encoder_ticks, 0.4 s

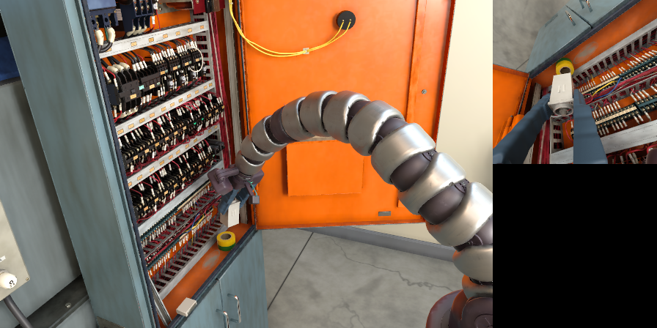R joints 17 19 6 15 2 10 -5, 767 -304 168, 53 -14 -84, 41 91 10, 46. Torso joints 212. Camera 157 630 833, 44 -79 -42, -89 -45 -7
2242,2262,2119,2221,2071,2160,1990,46,212

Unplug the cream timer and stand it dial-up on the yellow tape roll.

2239,2304,2099,2173,2056,2195,1954,36,212
